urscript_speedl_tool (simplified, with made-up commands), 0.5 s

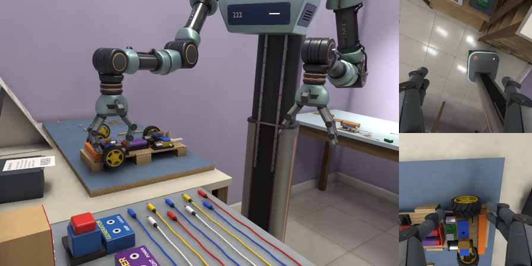R -237 280 852, 0 100 0, -82 0 -57, 73, tips 0 -46 145, 12 45 147, -12 45 147. L 317 232 855, 0 100 0, -81 0 59, 126, tips 0 75 145, 12 -74 147, -12 -74 147. Base. Camera 379, 1 27 96, 100 -4 0

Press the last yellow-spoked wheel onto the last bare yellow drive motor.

right: speedl(in_tool([-0.186, -0.039, -0.040, 0.00, 0.00, 0.00]), a=5)
right: rq_move(107)
right: set_thumb([0.000, 0.000, 0.000])
right: set_index([0.000, 0.000, 0.000])
right: set_middle([0.000, 0.000, 0.000])
left: speedl(in_tool([-0.001, 0.000, 0.000, 0.00, 0.00, 0.00]), a=5)
left: rq_move(0)
left: set_thumb([0.000, 0.000, 0.000])
left: set_index([0.000, 0.000, 0.000])
left: set_middle([0.000, 0.000, 0.000])
set_base([0.000, 0.000, 0.000])
